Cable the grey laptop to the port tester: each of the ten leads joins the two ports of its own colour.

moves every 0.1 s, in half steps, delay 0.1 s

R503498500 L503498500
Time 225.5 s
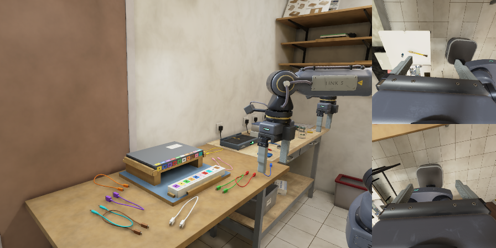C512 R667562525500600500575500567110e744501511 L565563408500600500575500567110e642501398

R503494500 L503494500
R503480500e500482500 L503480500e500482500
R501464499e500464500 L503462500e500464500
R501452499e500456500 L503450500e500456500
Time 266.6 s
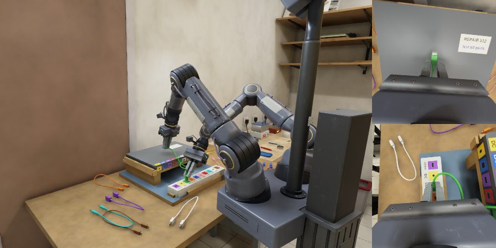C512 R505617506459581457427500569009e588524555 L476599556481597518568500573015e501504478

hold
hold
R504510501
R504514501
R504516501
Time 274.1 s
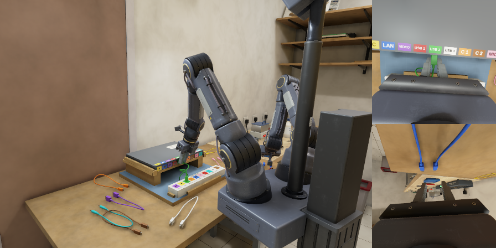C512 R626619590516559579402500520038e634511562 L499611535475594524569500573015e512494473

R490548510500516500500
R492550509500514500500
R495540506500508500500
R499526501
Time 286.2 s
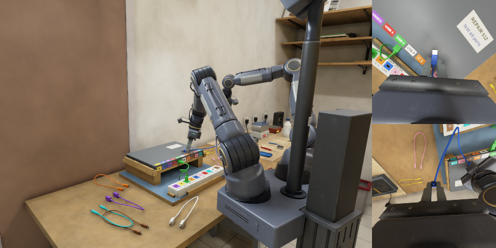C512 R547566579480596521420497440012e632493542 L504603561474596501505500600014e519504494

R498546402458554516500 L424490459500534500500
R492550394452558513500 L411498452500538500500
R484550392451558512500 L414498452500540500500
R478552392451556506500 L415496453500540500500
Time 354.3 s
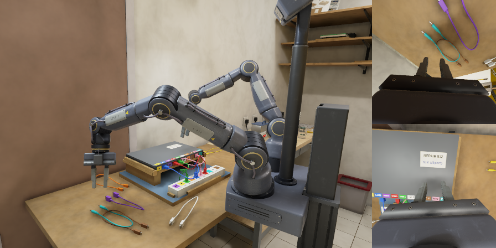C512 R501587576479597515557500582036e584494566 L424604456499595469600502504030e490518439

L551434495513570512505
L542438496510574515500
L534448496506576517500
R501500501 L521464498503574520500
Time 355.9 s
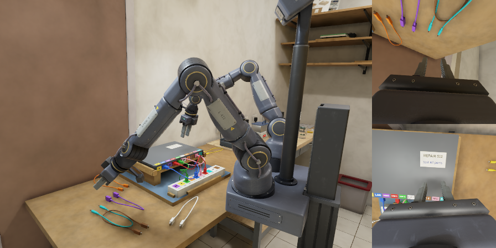C512 R501587576479597515557500582036e584495566 L422605455434568532470515406035e507502425

L492528500493516513500
L490532499493516516500
L490546499494520519500
L490554499492522517500
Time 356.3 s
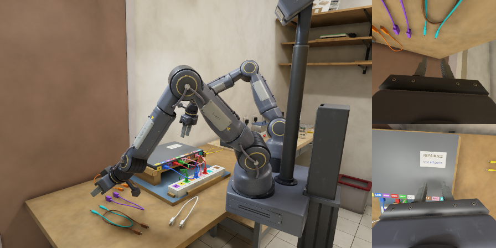C512 R501587576479597515557500582036e584495566 L419614455431562538456506410035e498509429

L493538499493514513500
L497518500497506509500
hold
hold
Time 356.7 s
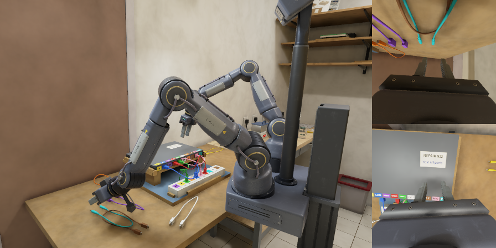C512 R501587576479597515557500582036e584495566 L418620455430559541450500414035e494514430

hold
L499516507500502500490
L496534513
L495546511
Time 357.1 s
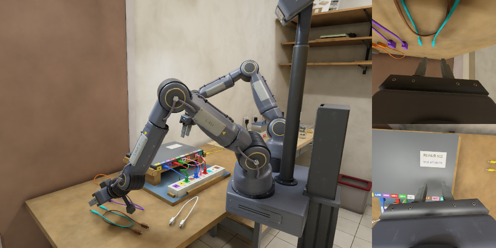C512 R501587576479597515557500582036e584495566 L417622456430559542449500414035e493516430

L496546510
L500538506
L501526501
L501512499
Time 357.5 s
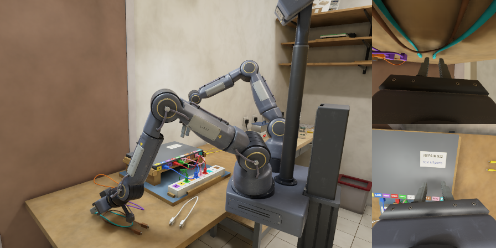C512 R501587576479597515557500582036e584495566 L416632458431559542449500414025e487524432

L503504500
Le496502510
hold
L501498501
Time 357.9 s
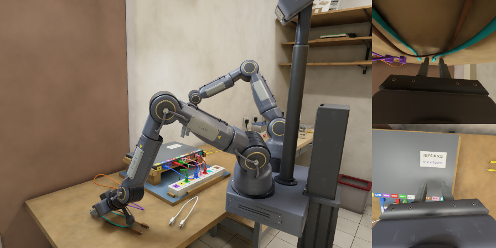C512 R501587576479597515557500582036e584494566 L416633458430559542449500414025e486525433

L503498500500500500475
L503498500
hold
hold
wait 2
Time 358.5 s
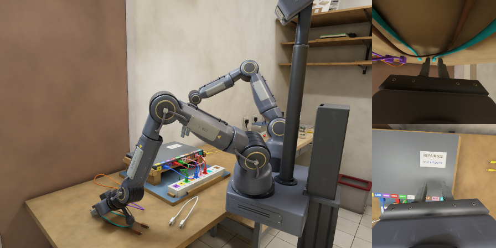C512 R501587576479597515557500582036e584494566 L416633458431559542449500414012e486525434

hold
hold
L503464500497500497500
L504434501496502493500
L507438501491502486500
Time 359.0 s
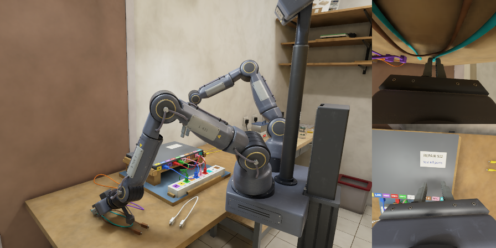C512 R501587576479597515557500582036e584494566 L416630457431560541449500414008e487523434

L507456501488502481500
L506464500487502479500e527464503
L504464498487502479500e523466522
L504464498488502481500e517470546
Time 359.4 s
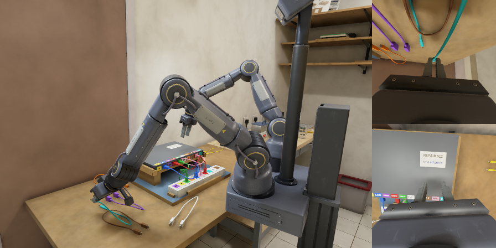C512 R501587576479597515557500582036e584494566 L417620458440571537447500415008e495512433

L506464497485502478500
L508460497482502469500
L513454495479502467500
L514452494476502464500
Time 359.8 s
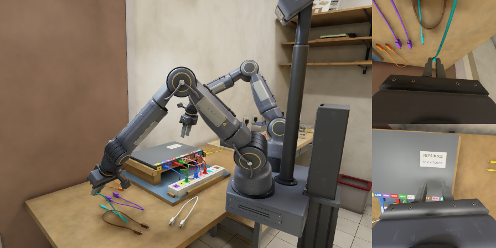C512 R501587576479597515557500582036e584494566 L418612457455584530445500416008e499506448

L518434495475502460500
L525404496472504454500e507514583
L533382500475504463500e511514579
L536376509482504475500e520502555
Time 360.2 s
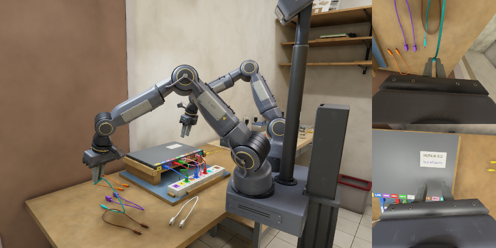C512 R501587576479597515557500582036e584494566 L421597455482598512444500417008e501506466

L537376510492504485500e525490532
L536378512495506490500e525484515
L536380517498506493500e523484513
L535384524500506494500e524482506
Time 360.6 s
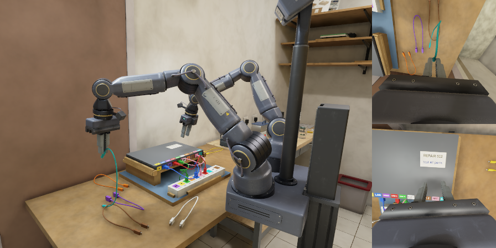C512 R501587576479597515557500582036e584494566 L428569457494600503441499419008e508504474

L532384536503506500500e528476496
L533390547506506505500
L530396561510506510500
L528402575513508512500
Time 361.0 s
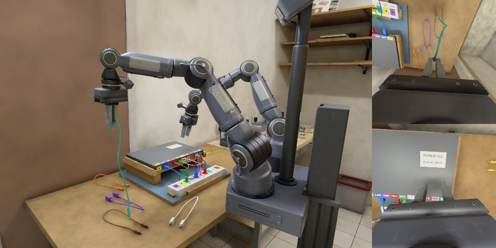C512 R501587576479597515557500582036e584495566 L435544465494600504438500422008e515498474

L527410585516508518500
L524416594519508521500
L526424604522508523500
L526432610522506523500
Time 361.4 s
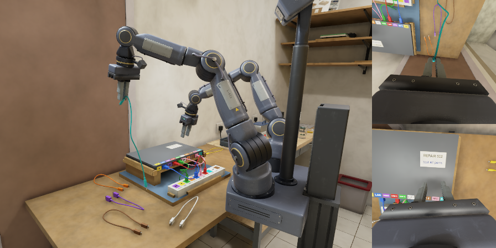C512 R501587576479597515557500582036e584495566 L440524483482597516433500425008e525492474

L526442615522506523500
L527454618522506523500
L528466622522506523500
L530474624522506523500
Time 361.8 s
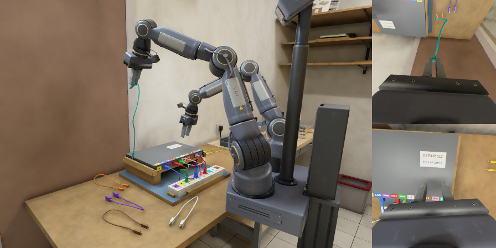C512 R501587576479597515557500582036e584495566 L446511508467588533430501429008e537488476

L528482622523506522500
L526488615522504521500
L525492608519504518500
L525494600518504516500
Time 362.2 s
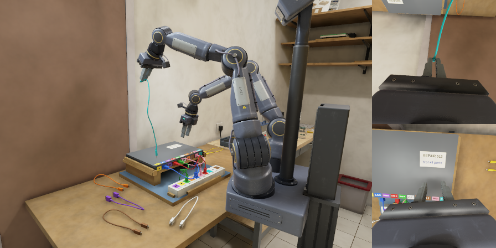C512 R502587576479597515557500582036e584495566 L452507535455575548427500432008e548488482

L520496584515502514500
L518494569513502512500
L515496555512502511500
L513496542509502508500
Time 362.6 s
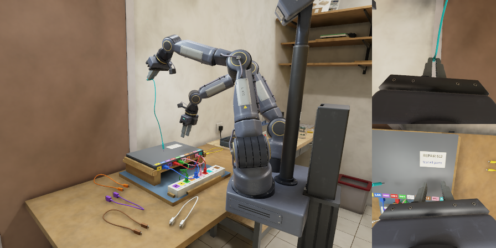C512 R502587576479597515557500582036e584495566 L456506556448563558426500433008e555491488

L508496529506502505500
L505496518
L504498507501500501500
hold
